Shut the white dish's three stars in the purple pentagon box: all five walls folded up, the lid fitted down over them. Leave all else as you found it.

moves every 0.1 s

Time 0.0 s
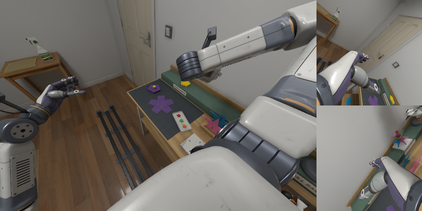C548 R555560368512530595593530478096t515488623i521606624m504606625r487607622l472604602e596507317 L415568341573509567567503426096t515512623i521394624m504394625r487393622l472396602e403618226 E464548

hold
Lm500502500
Li498500500m500519499r500511501l500502501
Li496500500m500544485r500542494l502524507
Li495500500m502555462r502563467l506554496
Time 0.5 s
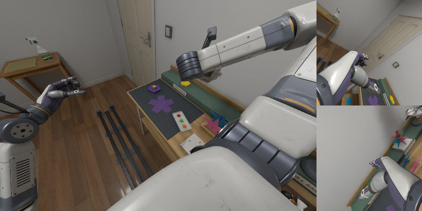C548 R555560368512530595593530478096t515488623i521606624m504606625r487607622l472604602e596507317 L415568341573509567567503426085t515512623i518395624m504429617r487424620l473412608e403618226 E464548

Lm502540457r503550448l507561468
Li498500500m502517470l505538455
Lm501504487l501511465
Lm500501494l500500486
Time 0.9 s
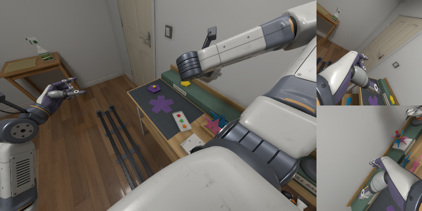C548 R555560368512530595593530478096t515488623i521606624m504606625r487607622l472604602e596507317 L415568341573509567567503426072t515512623i515395624m506457578r490460571l478462564e403618226 E464548

Rt500501500i500499500m500499500r500499500l500499500 Lm500500495r500500498l501500496
R500498500t500512501i500488501m500488500r500488500l500491505 Lr500499496l501499497
R500495500t500512501i500486501l500492504e498492495 Lr500500498l501500498
R500495500t500514501i500487500m500488500r500489500e497490494 Lr500500498l500499499
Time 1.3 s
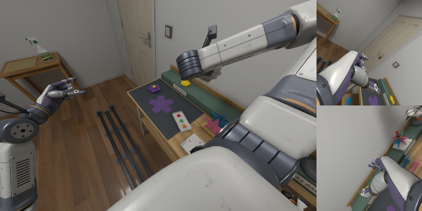C548 R555559368512530595593530478080t515499624i521593625m504595625r487596622l472596607e595506316 L415568341573509567567503426072t515512623i515394624m506456574r490460568l479462561e403618226 E464548

Rt500513500i500488500m500488500r500488500l501489503 Lr500500498l500499499
Rt500512500i500488500m500488500r500488500l500487502
Rt500512500i500488500m500488500r500489500l500488501
Rt500511500i500489500m500488500r500488500l500493499
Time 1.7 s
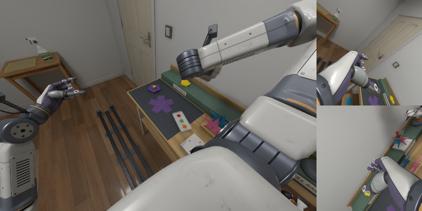C548 R555558368512530595593530478050t515514625i521578625m504581625r488581622l473580610e595505316 L415568341573509567567503426072t515512623i515394624m506456574r490460566l479461560e403618226 E464548

Rt500509500i500495500m500493500r500494500
Rt500502500i500496500m500495500r500495500l500497500
R500496500t500502500m500497500r500497500l500496500e500496500 L500497500e500497500
R500490500t500505499i500495499m500497499r500497500e500490500 L500490500e500490500
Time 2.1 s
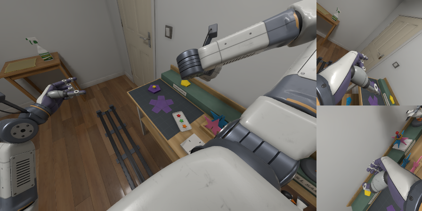C548 R555558368512530595593530478038t515520625i521572625m504573625r488574622l473576609e595505316 L415568341573509567567503426072t515512623i515394624m506456574r490460566l479461560e403619226 E464548

R500482500t500502500i500499500m500499500l500499500e500482500 L500481500e500482500
R500476499i500501500e500477498 L500475500e499477501
R500472500e501475497 L500472500e499476503
R500473500e501476497 L500474500e499476502
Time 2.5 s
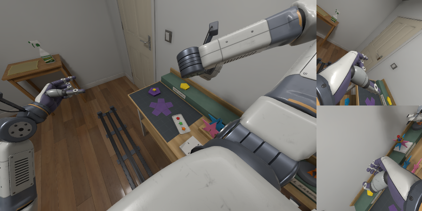C548 R555556369512530595593530478036t515521624i521572625m504573625r488573622l473575609e595505315 L415566341573509567567503426072t515512623i515394624m506456574r490460566l479461560e403619227 E464548

R500477500e500478500 L500478500e500478500
R500478500e500478500 L500479500e500478499
R500479500e500478500 L500478500e500478500
R500479500e500478500 L500478500e500478500
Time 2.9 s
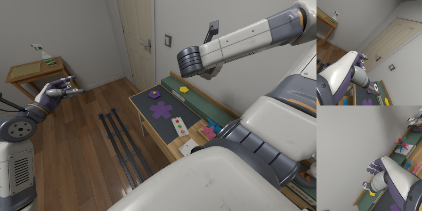C548 R555556368512530595593530478036t515521625i521572625m504573625r488573622l473575609e595505314 L415566341573509567567503426072t515512623i515394624m506456574r490460566l479461560e403619227 E464548

R500482500e499480503 L500482500e501480498
R500490500e499485504 L500490500e502485496
hold
hold
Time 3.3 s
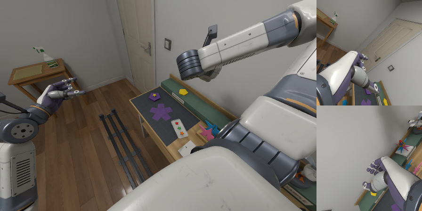C548 R555559368512530595593530478036t515521625i521572625m504573625r488573622l473575609e595505316 L415569341573509567567503426072t515512623i515394624m506456574r490460566l479461560e403618226 E464548

hold
hold
hold
R500499500i500491500m500492500r500492500l500492500
Ri501487499m500486497r500484497l500483499
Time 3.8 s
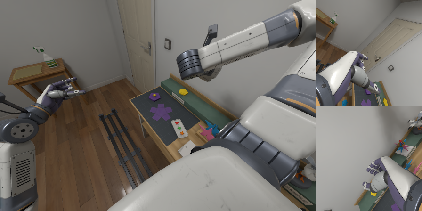C548 R555558368512530595593530478035t515521625i521571625m504571626r488571622l473574609e595505316 L415568341573509567567503426072t515512623i515394624m506456574r490460566l479461560e403618226 E464548

Ri501482495m500483493r500483494l500483498 L500500500
Ri500482494m501483492r501483493l503485496
Ri498483492m501484490r502484491l505486495
Ri498484491m501486490r502485490l506487494
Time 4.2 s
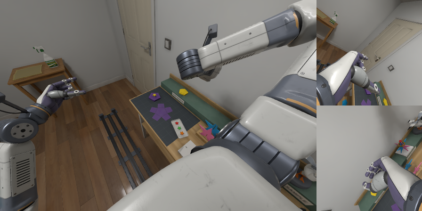C548 R555558368512530595593530478012t515521625i521547619m505549616r489549614l475552606e595505316 L415568341573509567567503426072t515512623i515394624m506456574r490460566l479461560e403618226 E464548

Ri498487491m500487489r502486489l505488493
Ri499491492m500488488r502488488l505488492
Ri499495494m500489487r502489488l504489491
Ri500497495m500490487r501490487l505490490
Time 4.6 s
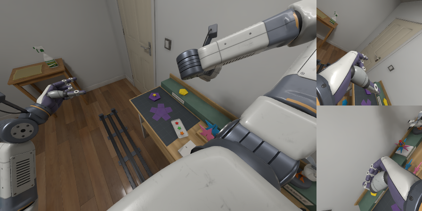C548 R555558368512530595593530478000t515521625i519534608m505533601r491532599l480536596e595505316 L415568341573509567567503426072t515512623i515394624m506456574r490460566l479461560e403618226 E464548

Ri500498495m500494488r501491486l504492490
Ri500498495m500497491r500495489l504495492
Ri500498495m500499493r500498491l503498493
Ri500499495m500501494r500500493l503499494 Lt503485502m499502491r500502493l500502495
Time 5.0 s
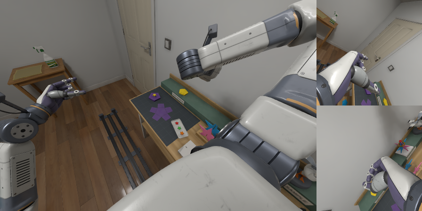C548 R555558368512530595593530478000t515521625i519531602m505527588r492523584l482527585e595505316 L415568341573509567567503426072t515512623i515394624m506456574r490460566l479461560e403618226 E464548

Ri500499495m500501494r500501494l503500495 Lt504477503
Ri500499495m500501495r500501495l503500494 Lt505462502m500503492l500501496
Ri500499495m500502495r499502495l503500495 Lt504457496m500502497
Ri500499495m500502495r499502495l502500495 Lt505456488
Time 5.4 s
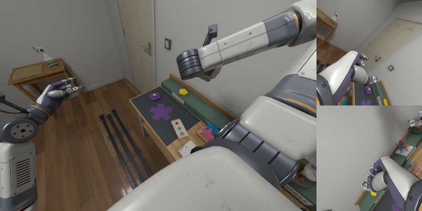C548 R555558368512530595593530478000t515521625i519529595m505528580r492525576l482527578e595505316 L415568341573509567567503426032t520474626i515394624m506460564r490462559l479462554e403618226 E464548

Ri500500495m500502495r499502495l502500495 Lt505459481
Ri500500495m500502495r499502495l502501495 Lt505468481
Ri500501495m500503495r499503496l502501495 Lt503481488
Ri500501495m500503496r499503496l502501495
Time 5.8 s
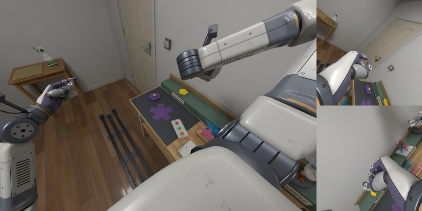C548 R555558368512530595593530478000t515521625i519529588m505531574r492527569l482527572e595505316 L415568341573509567567503426000t526430605i515394624m505460564r490462559l479462554e403618226 E464548

Ri500501495m500503496r499503496l501501495
Ri500501495m500503496r499503496l501502495
Ri500501495m500503496r499504496l501502496
Ri500501495m500504496r499504497l501502496
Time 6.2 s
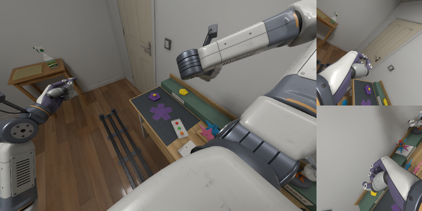C548 R555558368512530595593530478000t515521625i519531581m505536568r491532563l481529566e595505316 L415568341573509567567503426000t526427604i515394624m505460564r490462559l479462554e403618226 E464548

Ri500502495m500504496r499504497l501502496 L500500499
Ri500502495m500503497r499504497l501502496 L500502495499502503500
Ri500502496l501502496 L499505490499504507500
Ri500502496l500502496 L499508484498507512500
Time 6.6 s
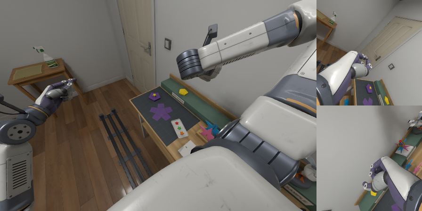C548 R555558368512530595593530478000t515521625i519533575m505540564r490537559l481532562e595505315 L415569339575513565565505425000t526427604i515394624m505460564r490462559l479462554e401617224 E464548

Ri501502496l500503496 L499511480497509515500
Ri501503496l500503496 L499514478497510516500
Ri501503496l500503497 L499518477497510516500
Ri500503496l500503497 L499522477497510517500
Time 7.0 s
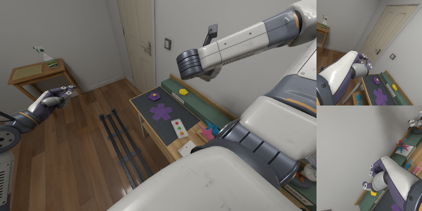C548 R555558368512530595593530478002t515521625i520537569m505540564r490537559l480535557e595505316 L415576330578531555553515416000t526427604i515394624m505460564r490462559l479462554e393613215 E464548

Ri500503496 L499525477497510517500
Ri500503497 L500526477497510517500
Ri500503497l500501499 L500526477496510517500
L500526477496510517500
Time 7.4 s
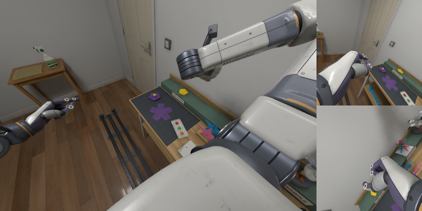C548 R555558368512530595593530478004t515521625i520541565m505540564r490537559l479537555e595505316 L415587320574552542536522409000t526427604i515394624m505460564r490462559l479462554e388609206 E464548

L500527478497510516500
L500527478497510516500
L500527478497510517500
L501527477496510517500
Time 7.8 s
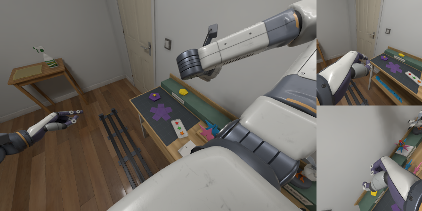C548 R555558368512530595593530478005t515521625i520542564m505540564r490537559l479538554e595505316 L414599310565570530518524405000t526427604i515394624m505460564r490462559l479462554e386607198 E464548

L501527477496510517500
L501526477497509517500
L501527477497510517500
L501528477497510516500
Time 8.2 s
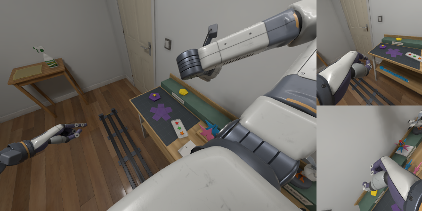C548 R555558368512530595593530478005t515521625i520542564m505540564r490537559l479538554e595505316 L414610300549585519499522402000t526427604i515394624m505460564r490462559l479462554e384603191 E464548

L501527477496510516500
L502528477496510517500
L502528477497510517500
L502528477497510517500
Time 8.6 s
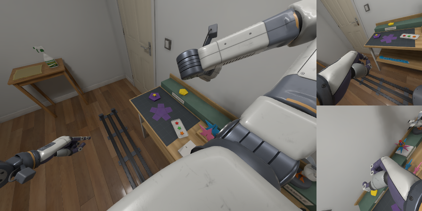C548 R555558368512530595593530478005t515521625i520542564m505540564r490537559l479538554e595505316 L414622291530595509481515403000t526427604i515394624m505460564r490462559l479462554e383600184 E464548

L502527477497509517500
L502527477497509516500
L502526478497509515500
L501521483497507512500
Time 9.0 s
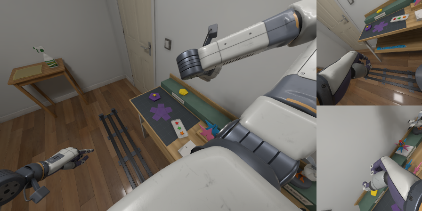C548 R555558368512530595593530478004t515522625i520542564m505540564r490537559l479538554e595505316 L414633281508600502466505406000t526427604i515394624m505460564r490462559l479462554e383598179 E464548

L501515488498505509500
L501508494
hold
hold
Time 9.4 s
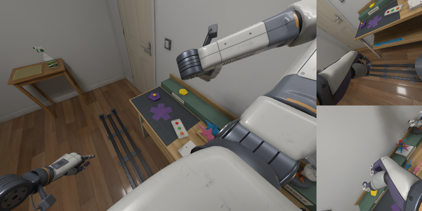C548 R555558368512530595593530478005t515521625i520542564m505540564r490537559l479538554e595505316 L414637278500600500462500407000t526427604i515394624m505460564r490462559l479462554e384597177 E464548

hold
B501500499
B503500494
B506500488
B509500480
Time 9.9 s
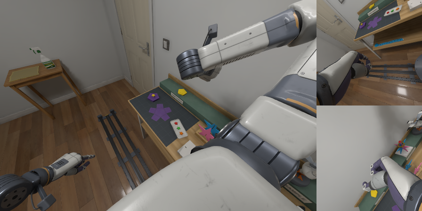C548 R555558369512530595593530478005t515521625i520542564m505540564r490537559l479538554e594505316 L414637278500600500462500407000t526427604i515394624m505460564r490462559l479462554e384598176 E464548

B513500474
B516501467
B520501461
L499500500 B523502455
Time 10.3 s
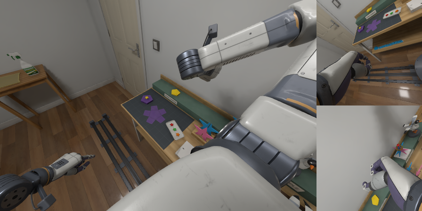C548 R555558369512530595593530478005t515521625i520542564m505540564r490537559l479538554e594505316 L414637278500600500462500407000t526427604i515394624m505460564r490462559l479462554e385598174 E464548

B527503450
B531504444
B535506439
B538509434
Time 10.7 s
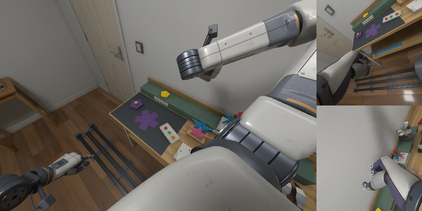C548 R555558368512530595593530479005t515521625i520542564m505540564r490537559l479538554e594505317 L414637278500600500462500407000t526427604i515394624m505460564r490462559l479462554e386597173 E464548

B542512429
B544514425
B547518421
B549522419
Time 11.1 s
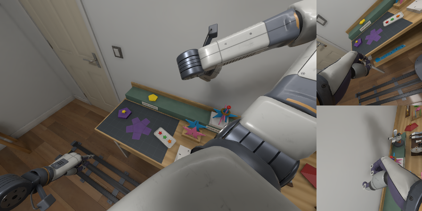C548 R555558368512530595593530479004t515522625i520542564m505540564r490537559l479538554e594505317 L414637278500600500462500407000t526427604i515394624m505460564r490462559l479462554e387597172 E464548

B550526417
B550530414
B550534412
B548538411
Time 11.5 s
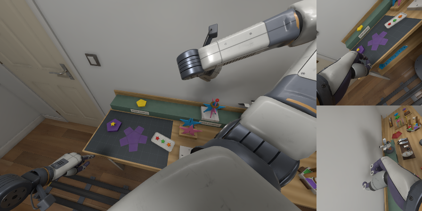C548 R555558368512530595593530479005t515521625i520542564m505540564r490537559l479538554e595505318 L414637278500600500462500407000t526427604i515394624m505460564r490462559l479462554e388597172 E464548

B546542412
B543544412
B540546412
B536547413
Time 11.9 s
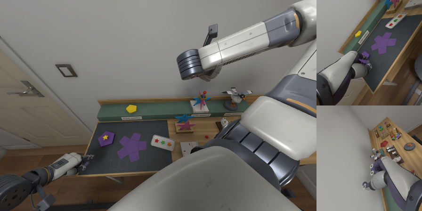C548 R555558368512530595593530479005t515521625i520542564m505540564r490537559l479538554e595505318 L414637278500600500462500407000t526427604i515394624m505460564r490462559l479462554e388597173 E464548

B532549414
B528549416
B524548418
B519546422
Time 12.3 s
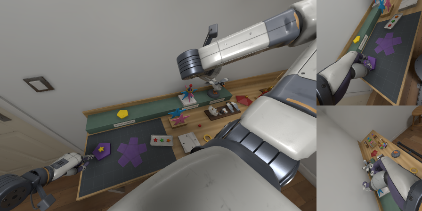C548 R555558368512530595593530479004t515522625i520542564m505540564r490537559l479538554e595505319 L414637278500600500462500407000t526427604i515394624m505460564r490462559l479462554e388597174 E464548

B515544426
B512541430
B509538434
B506534439
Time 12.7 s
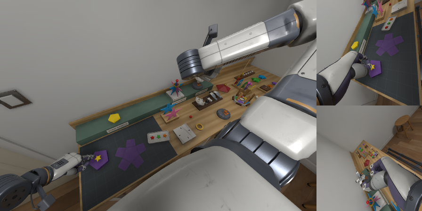C548 R555558368512530595593530479005t515521625i520542564m505540564r490537559l479538554e595505318 L414637278500600500462500407000t526427604i515394624m505460564r490462559l479462554e386597175 E464548

B504530444
B502527449
B501523456
B501520461
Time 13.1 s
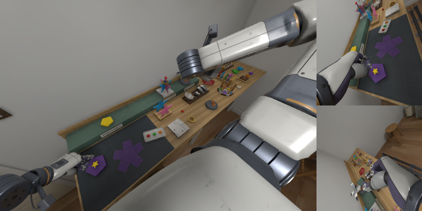C548 R555558368512530595593530479005t515521625i520542564m505540564r490537559l479538554e594505317 L414637278500600500462500407000t526427604i515394624m505460564r490462559l479462554e385597176 E464548

B500516468
B499512474
B499509481
B500506488
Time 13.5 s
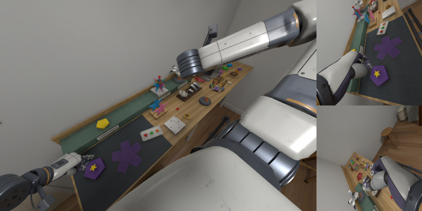C548 R555558368512530595593530478004t515521625i520542564m505540564r490537559l479538554e595505316 L414637278500600500462500407000t526427604i515394624m505460564r490462559l479462554e384597177 E464548

hold
hold
hold
hold
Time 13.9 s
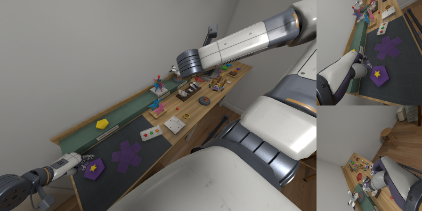C548 R555558368512530595593530478005t515521625i520542564m505540564r490537559l479538554e595505315 L414637278500600500462500407000t526427604i515394624m505460564r490462559l479462554e384597177 E464548

hold
hold
hold
hold
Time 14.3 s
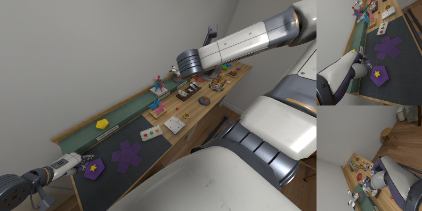C548 R555558368512530595593530478005t515521625i520542564m505540564r490537559l479538554e595505316 L414637278500600500462500407000t526427604i515394624m505460564r490462559l479462554e384597177 E464548

hold
hold
R500501500
R499504501500500502500
R498508502500500505500
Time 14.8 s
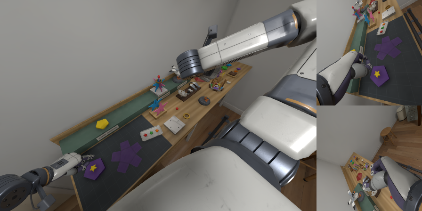C548 R555559369512530595592532478005t515521625i520542564m505540564r490537559l479538554e595505316 L414637278500600500462500407000t526427604i515394624m505460564r490462559l479462554e384597177 E464548

R498512503501501508500
R497516503501501511500
R495521503501501514500
R493525503501502517500e512528509
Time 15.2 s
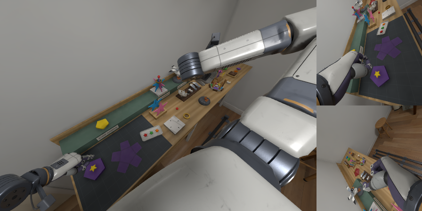C548 R553566370508530595585547477005t515521625i520542564m505540564r490537559l479538554e597511318 L414637278500600500462500407000t526427604i515394624m505460564r490462559l479462554e384597177 E464548

R492529503501503519500e513533510
R490533503501504522500e512538510
R489536502501506524500
R486539499500507527500
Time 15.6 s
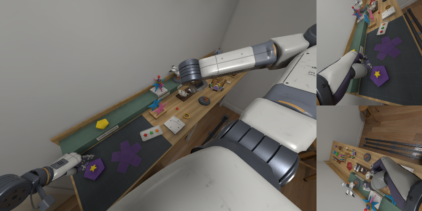C548 R549580371506531595565571473004t515522625i520542564m505540564r490537559l479538554e602525322 L414637278500600500462500407000t526427604i515394624m505460564r490462559l479462554e384597177 E464548

R484541497500508528500
R481544495499510530500e512554503
R479545493497513532500e511559500
R476545491496515533500e508561496
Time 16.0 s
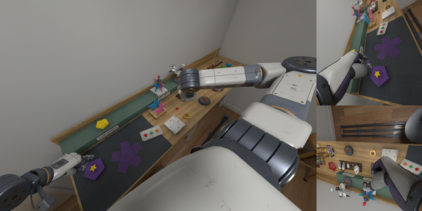C548 R541598369507536593524590464005t515521625i520542564m505540564r490537559l479538554e607546323 L414637278500600500462500407000t526427604i515394624m505460564r490462559l479462554e384597177 E464548

R474544488496516533500e505560493
R471544485494517533500e502561489
R469542483492519534500
R466541481491521534500
